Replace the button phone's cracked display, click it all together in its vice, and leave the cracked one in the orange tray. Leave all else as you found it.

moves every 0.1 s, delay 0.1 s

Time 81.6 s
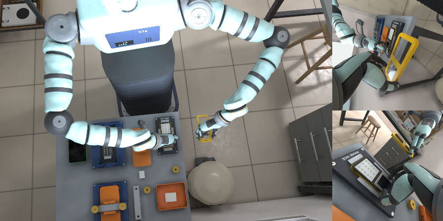C575 R505788296501600500600499510018t513517589i514560589m505537562e416714301 L544774298505587451599501511028t513488604i513432605m505462552e603718379

Ri498507504
Rt501497504i498508505
R499507501
R499502501i498509505
R498496501t502496504i498510505
R496487500
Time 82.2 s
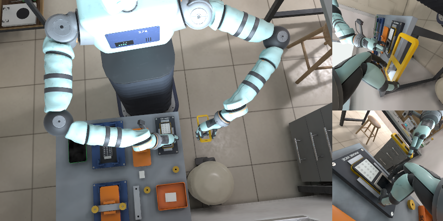C575 R505787296500600501599500510019t513517591i514561592m505537562e416714301 L544774298505587451599501511028t513488604i513432605m505462552e603718379

R491479500t501496500i499507501e492482498
R480473498t497495498i500503497e481479499
R468473496t497496498i501500497
R457477494
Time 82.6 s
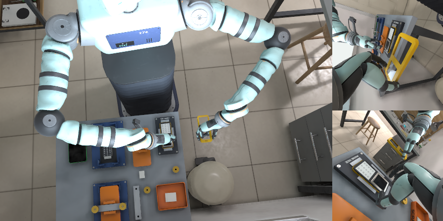C575 R499778295500600500600500510030t513511592i512570593m505537562e411707300 L545774298505587451599501511028t513488604i513432605m505462552e604718379

R450483492t500499499i500499499
R447488491
R446493491
R446498492e457499518
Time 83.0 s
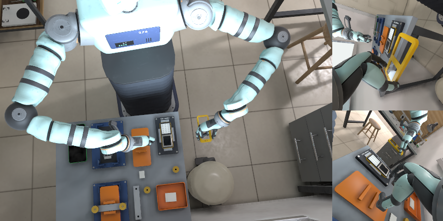C575 R474771291500600500600500510030t513510591i513569592m505537562e386702306 L544774298505587451599501511028t513488604i513432605m505462552e603718379

R445502492e461500520
R446507491500499501500e466504520
R448511492e470506520
R457516493
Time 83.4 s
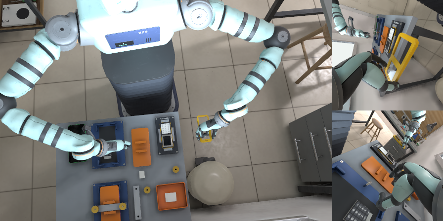C575 R454774287500600500599500511030t513510591i513569592m505537562e373702313 L544774298505587451599501511028t513488604i513432605m505462552e604718379

R468518495
R481518497
R491515499
R497508500
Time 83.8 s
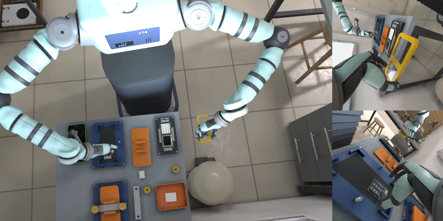C575 R442782285500600500599500511031t513510591i513569592m505537562e365707319 L544774298505587451599501511028t513488604i513432605m505462552e604718379

hold
hold
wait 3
R501499501
hold
